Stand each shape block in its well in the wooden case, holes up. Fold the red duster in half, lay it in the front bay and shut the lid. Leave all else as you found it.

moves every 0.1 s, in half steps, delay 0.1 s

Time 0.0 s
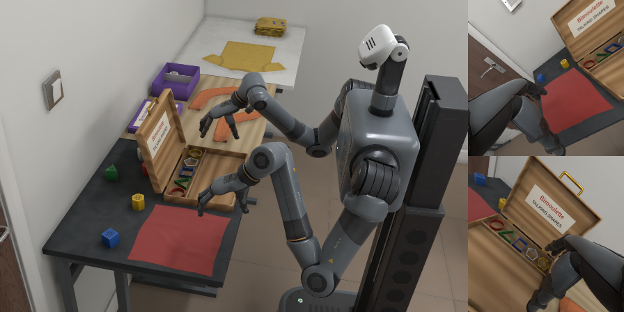C536 R502749618500600501401500512096t517487622i529606624m506607625r482607621e592759625 L506740512501600499599499488096t517513622i529394623m506393625r482393621e571761471

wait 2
Lr501511501
Lr504542495
Lr505562468
Lr503550450
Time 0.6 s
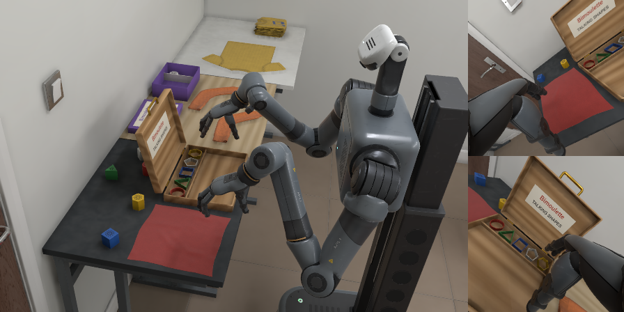C536 R502749618500600501401500512096t517487622i529606624m506607625r482607621e592759625 L506740512501600500599499488096t517513622i529394623m506393625r486439612e571761471

Lr501522458
hold
Lr500501493
Lr500499495
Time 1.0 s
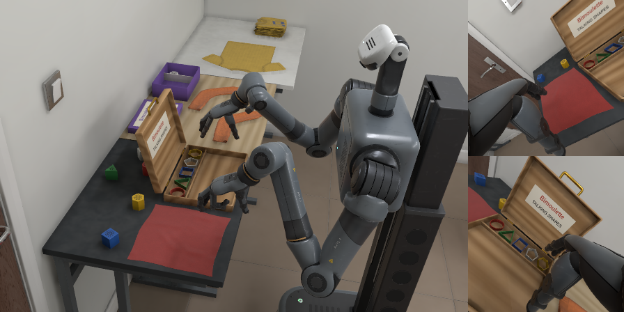C536 R502749618500600501401500512096t517487622i529606624m506607625r482607621e592759625 L506740512501600500599499488096t517513622i529394623m506393625r487461570e571761471

hold
Rr501490501
Rr504458495
Rr505437468
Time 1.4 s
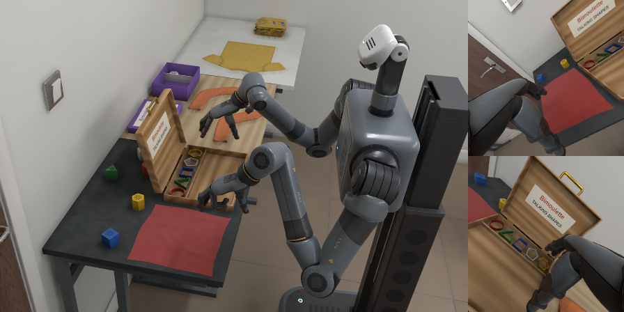C536 R502749618500600501401500512096t517487622i529606624m506607625r484589622e592759625 L506740512501600500599499488096t517513622i529394623m506393625r487460567e571761471

Rr503450449
Rr501479455
hold
Rr500500493
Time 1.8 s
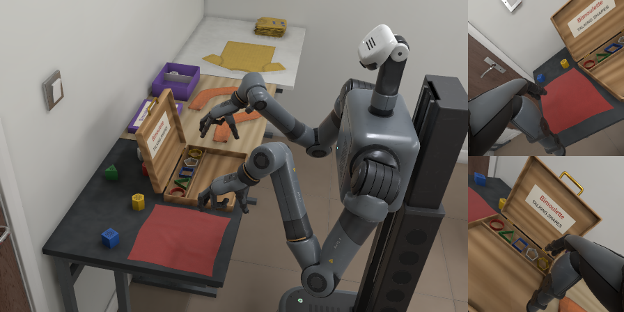C536 R502749618500600501401500512096t517487622i529606624m506607625r487540571e592759625 L506740512501600500599499488096t517513622i529394623m506393625r487460567e571761471

Rr500500498
B500500496
B500500486
B500500472
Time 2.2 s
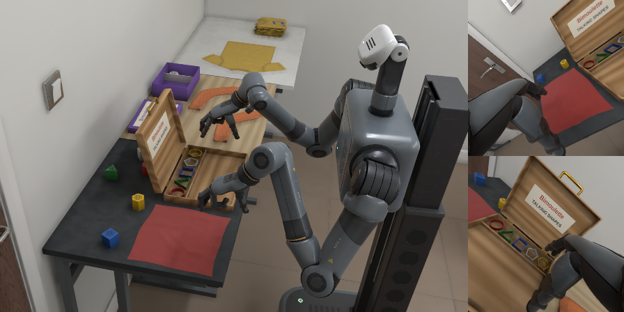C536 R503749619500600501401500514096t517487622i529606624m506607625r487540567e593759626 L505740513501600500599499486096t517513622i529394623m506393625r487460567e570761471

R502500502 B500500458
R502500504 L500500504 B500500447
R502500504 B500500438
B500500431
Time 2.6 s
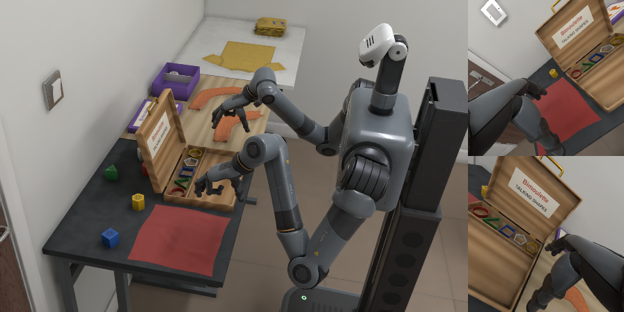C536 R514749634500600501403500526096t517487622i529606623m506607625r487540567e602759628 L503740528501600500597499474096t517513622i529394623m506393625r487460567e563761477

R502500500 L502498502 B500500427
B500500425
B500500426
B500500430
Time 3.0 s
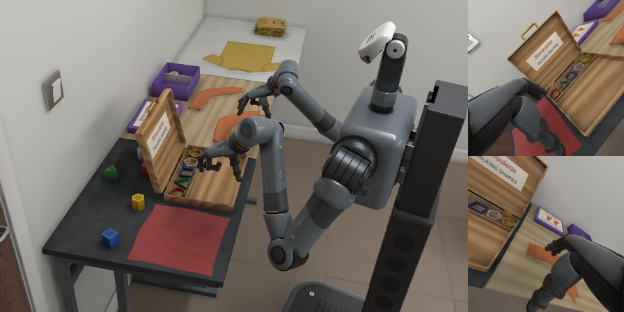C536 R541749658500600500413500549096t517487622i529606623m506607625r487540567e627759630 L504740558500600499587499451096t517513622i529394623m506393625r487460567e548761496

B500500437
L498500498 B500500445
B500500455
B500500468
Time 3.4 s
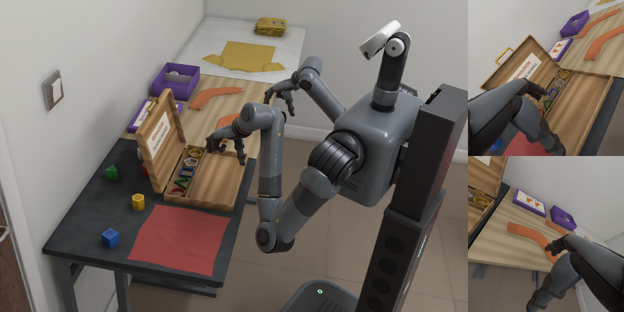C536 R563749670500600500423500564096t517487622i529606623m506607625r487540567e643759628 L509740578500600499577499436096t517513622i529394623m506393625r487460567e542761509

R498500498 L500500498 B500500481
R496500498
R496498498 L498500496
hold
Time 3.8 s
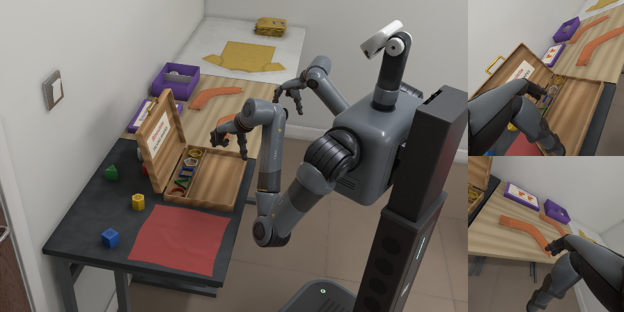C536 R567749671500600500425500566096t517487622i529606623m506607625r487540567e646759627 L510740582500600499575499434096t517513622i529394623m506393625r487460567e541761511

R500500500
hold
hold
L477506486t500499500i500501500m500501500
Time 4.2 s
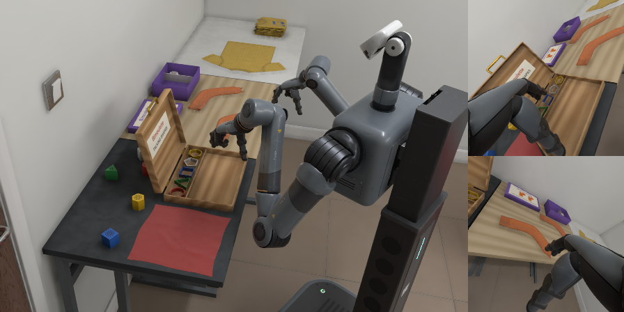C536 R567749671500600500425500566096t517487622i529606623m506607625r487540567e645759627 L510740582500600499575499434096t517513622i529394623m506393625r487460567e541761511

L452512470t500494502i499506501m500507500
L436518456500498500500t500488502i499511501m500512500
L424520449t500486501i499514501m500512500
L419520445500498500500t500489500i499512500m500512500
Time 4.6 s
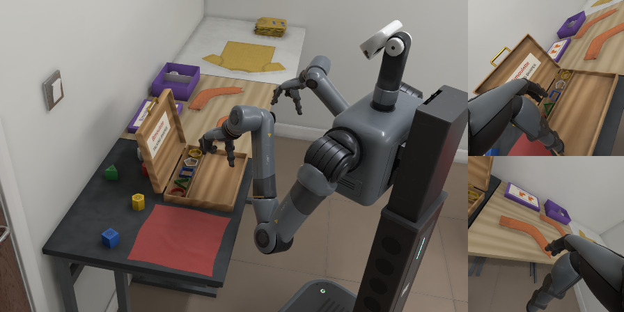C536 R567749671500600500425500566096t517487622i529606623m506607625r487540567e645759627 L499743574501600499576499434084t517504624i528404625m506402625r487460567e542762506

L419520441t500491499i499511500m500512500
L419520439498498502500t500493500i500499500m500507500
L419520439t500489500i500504500m500504500r500500499
L421520439500498502500t500498500i500502500m500502500r500501500
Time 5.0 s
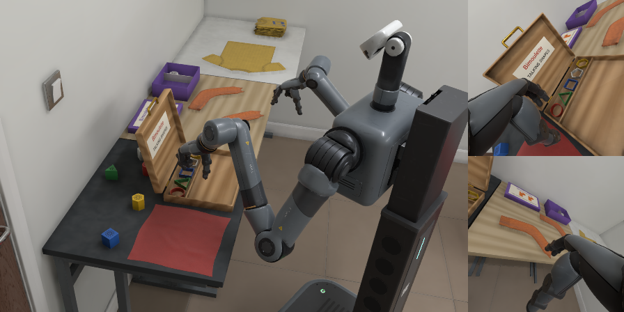C536 R567749671500600500425500566096t517487622i529606623m506607625r487540567e645759627 L481748561501600499576498435062t517492624i527412625m506415625r487460567e542761499

L421522437t500498500i500504500m500504500r500500501
L421522437500496500500t500496500m500503500r500500501
L421520437t501482498i499508500m500508499r500499498
L421518437500498502500t500499500i500501500m500501500r500500499
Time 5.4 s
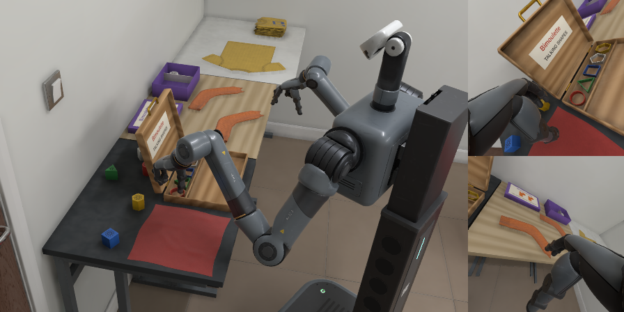C536 R567749671500600500425500566096t517487622i529606623m506607625r487540567e645759627 L464753548501600499577498437052t517486624i527417625m506419625r487460567e540759494

L423520437t500505500i500500499
L423518437502498502500i500498500r500500501
L421518437502496502500r500500501
L421518437m500499500
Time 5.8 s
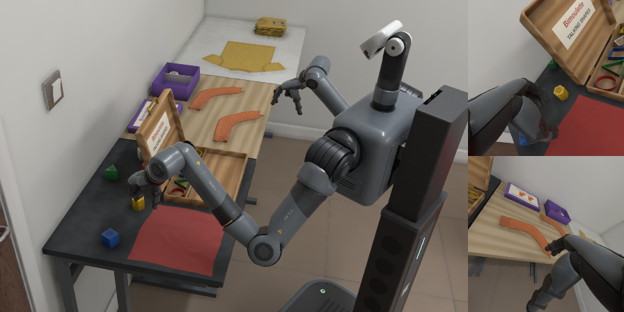C536 R567749671500600500425500566096t517487622i529606623m506607625r487540567e645759627 L444757532501600500578499438052t517487623i527418625m506419625r487460566e533754490

L421518437
L425520439500498502500
L433522446
L448522457500498502500
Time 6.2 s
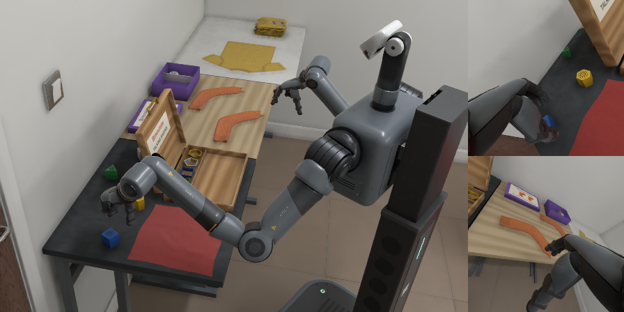C536 R567749671500600500425500566096t517487622i529606623m506607625r487540567e646759627 L429761520501600500579500439052t517487623i527418625m506419625r487460567e527749489

L464520473
L483514486498498502500
L496504496
L500500500
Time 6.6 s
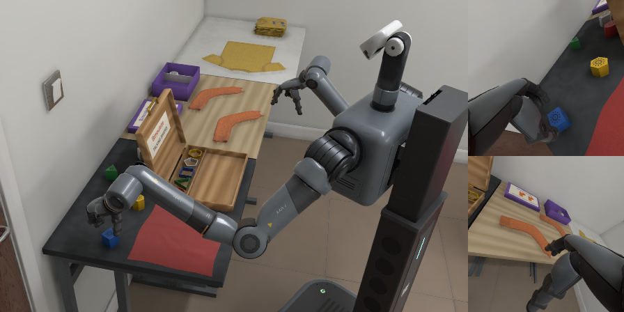C536 R567749671500600500425500566096t517487622i529606623m506607625r487540567e645759627 L423765515500600500580500439052t517487623i527418625m506419625r487460567e523746488

hold
L500502502
L502518504
L503534506t500498500i500503500m500503500
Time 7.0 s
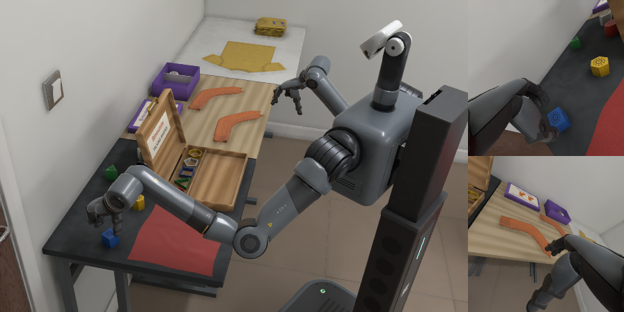C536 R567749671500600500425500566096t517487622i529606623m506607625r487540567e645759627 L422765515500600500580500440052t517487623i527418625m506419625r487460567e523746488

L502540504t500496500i500501500m500502500
L500538502t500491499i500504499m500504499r500500498
L502522500t500498500i500502500m500501500r500500499
L502506500t500502500i500501500r500500501
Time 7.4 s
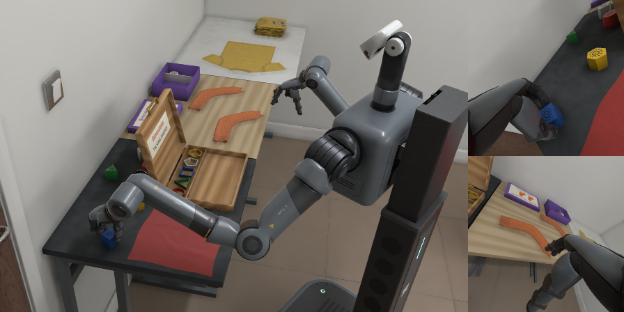C536 R567749671500600500425500566096t517487622i529606623m506607625r487540567e645759627 L423774516500600500580500439043t517481623i526422624m506422624r487460566e526748489

Lr500500501
Lt500498500i500503500m500503500
Lt500496500i500505500m500505500
Lt500495500i500505500m500505500
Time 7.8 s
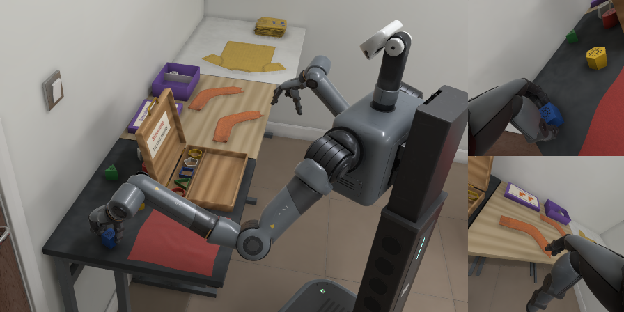C536 R567749671500600500425500566096t517487622i529606623m506607625r487540567e645759627 L423774516500600500580500440041t517482623i526424625m506424625r487460567e526748489

Lt500496500i500505500m500505500
Lt500497500i500505500m500505500
Lt500497500i499505500m500505500
Lt499500500i500501500m500501500
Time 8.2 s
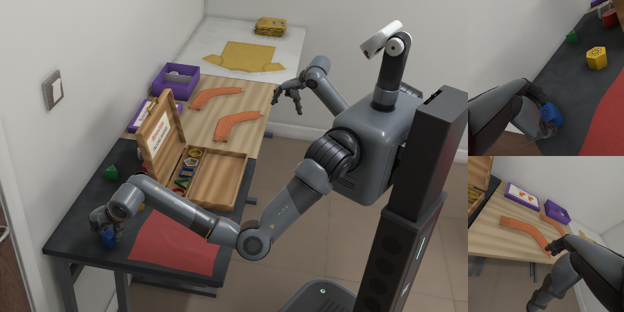C536 R567749671500600500425500566096t517487622i529606623m506607625r487540567e645759627 L423774516500600500580500440034t517480623i526429625m506429625r487460567e526748489

Lt500493499i500502499m500502499r500500499
Lt501487497i500505498m500504498r500500497
Lt502484497i499507499m500506498
L500498500i499507499r500500497
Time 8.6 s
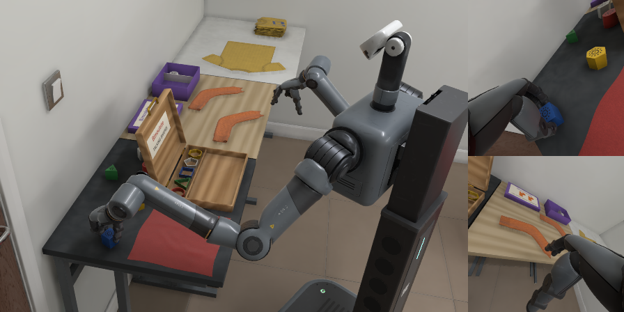C536 R567749671500600500425500566096t517487622i529606623m506607625r487540567e645759627 L423774516500600500580500440032t517478623i526430624m506430624r487460565e526748489

L500486500t501485497i499509498m500508498r500500497
L500474500r500500497
L500480500r500500497
hold
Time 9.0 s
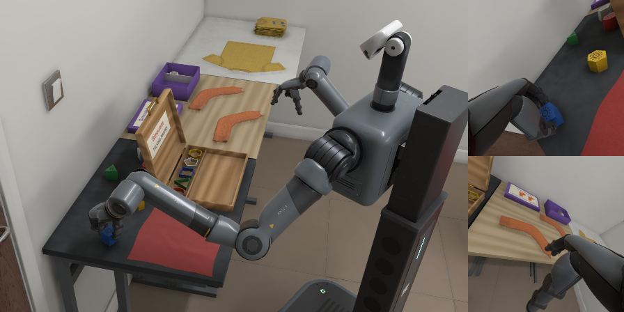C536 R567749671500600500425500566096t517487622i529606623m506607625r487540567e645759627 L423770516500600500580500440031t517478623i526430625m506430625r487460561e525747489

Lr500499497
hold
L502498502500502500500
L507492509500510500500t502485497r500499499
L516486520500518502500
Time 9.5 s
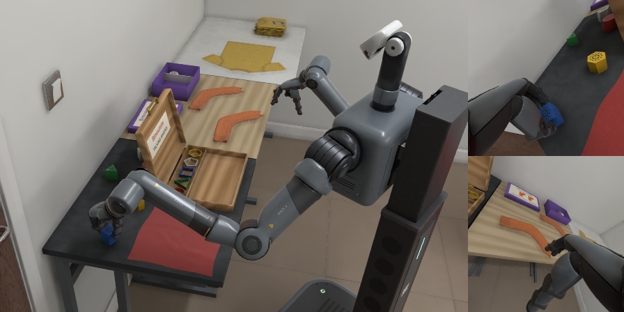C536 R567749671500600500425500566096t517487622i529606623m506607625r487540567e645759627 L424770517500600500578500437031t517478623i526430625m506430625r487458557e525747489

L537482539502526504500
L555482557502530504500e522520504
L569484564500530502500
L577486565500530502500
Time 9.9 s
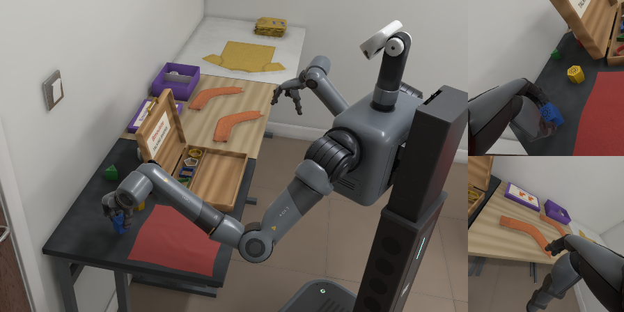C536 R567749671500600500425500566096t517487622i529606623m506607625r487540567e645759627 L434766528497600500563502422031t517478623i526430625m506430624r487458557e529751489

L581488563502530502500
L583488560502530502500
L583488560502532502500
L579486563502532502500
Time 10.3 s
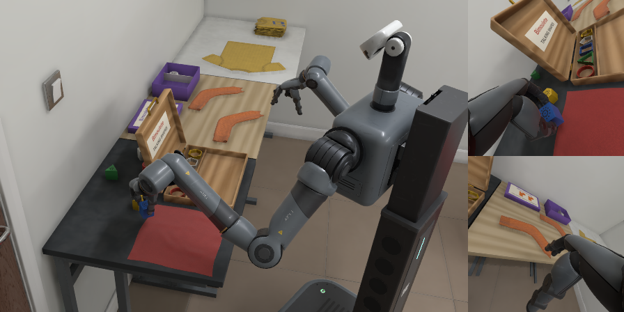C536 R567749671500600500425500566096t517487622i529606623m506607625r487540567e645759627 L452763541494600502543504410031t517478623i526430625m506430624r487458557e536755488

L572488573502532500500
L563490578502530500500e502508522
L553494585500530500500e491506531
L542496592500528498500e481500536
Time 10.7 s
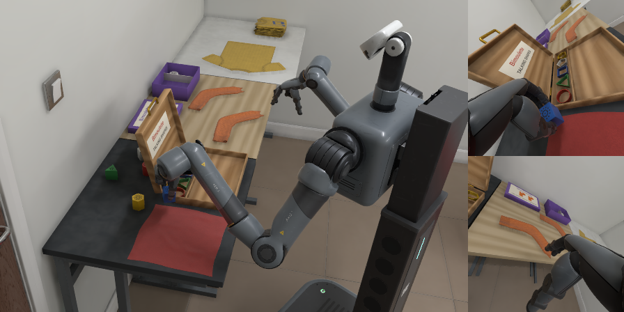C536 R567749671500600501425500566096t517487622i529606623m506607625r487540567e645759627 L466761558494600504521505402031t517478623i526430625m506430624r487458557e537757492

L532500597500526498500e472494542
L523502600500524498500e469492549
L517506600498524498500
L515508600498524498500
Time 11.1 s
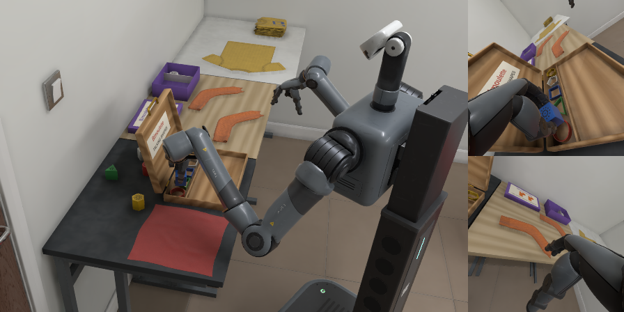C536 R567749671500600501425500566096t517487622i529606623m506607625r487540567e645759627 L472761577496600504504504400031t517478623i526430625m506430624r487458557e532756499

L512512595498524498500
L507516583498524498500
L503516556500520500500
L501512530500516500500
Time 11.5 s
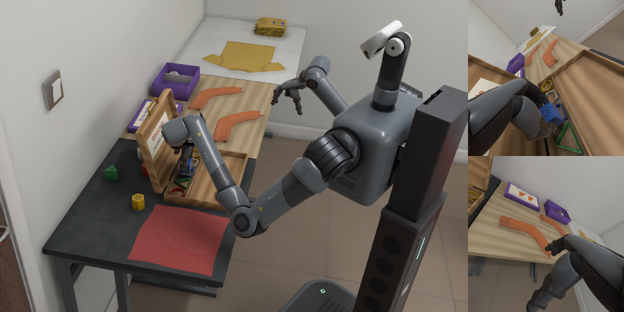C536 R567749671500600500425500566096t517487622i529606623m506607625r487540567e645759627 L474765597498600502484502401031t517478623i526430625m506430624r487458557e524751514

L501506512
hold
hold
hold
L502502502500502500500
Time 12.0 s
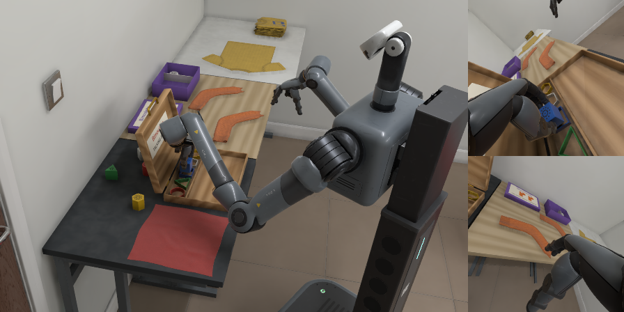C536 R567749671500600500425500566096t517487622i529606623m506607625r487540567e645759627 L474766599499600502481502402031t517478623i526430625m506430624r487458557e523750515

L504506502
L504508504500502500500
L504508504500502502500
L502510502
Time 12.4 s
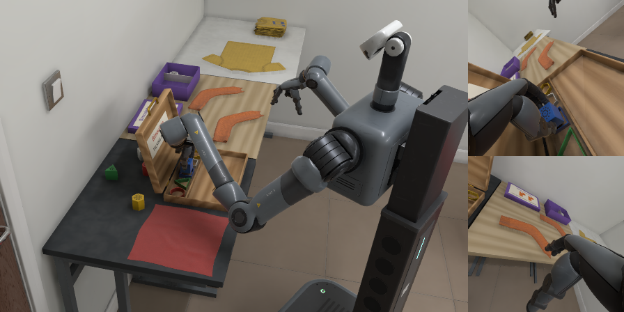C536 R567749671500600500425500566096t517487622i529606623m506607625r487540567e645759627 L474767600499600502479502402031t517478623i526430625m506430624r487458557e523750515

L500514500498502500500
L500516498
L500514500500500500500
L500514500
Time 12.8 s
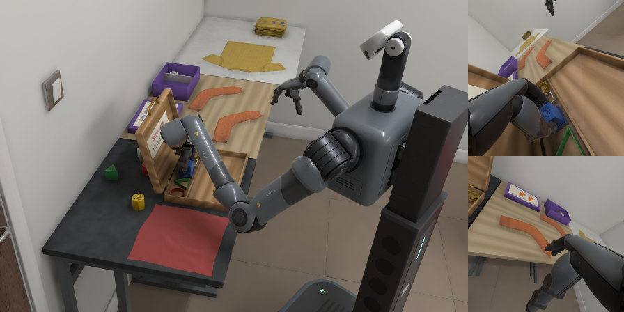C536 R567749671500600500425500566096t517487622i529606623m506607625r487540567e645759627 L475770600498600502478501402031t517478623i526430625m506430624r487458557e524751515

L500514500
hold
hold
hold
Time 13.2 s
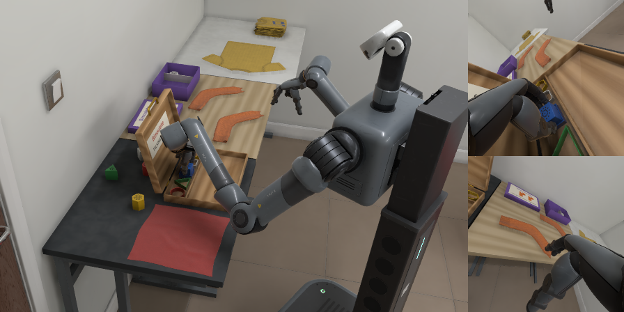C536 R567749671500600500425500566096t517487622i529606624m506607625r487540567e645759627 L475773600498600502478501402031t517478623i526430624m506430625r487458557e524751515

L500502500t501488498i500506499m500505498
Lt500496500i500502500m500502500
Lt500501500i500499500m500499500
Lt500501500i500499500m500499500
Lt500502500i500498500m500498500
